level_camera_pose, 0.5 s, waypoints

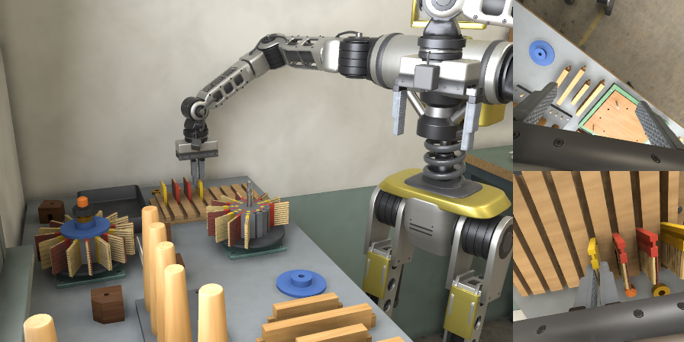R -166 523 1436, 1 100 0, -94 1 -33, 6. L 280 223 832, 0 100 0, 69 0 -73, 110. Base. Camera 585, 0 32 95, 100 0 0
R458631609501600500406501467006 L570556458500600500569500427110 B500500500

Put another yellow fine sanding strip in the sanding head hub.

R461616606500600500403500475000
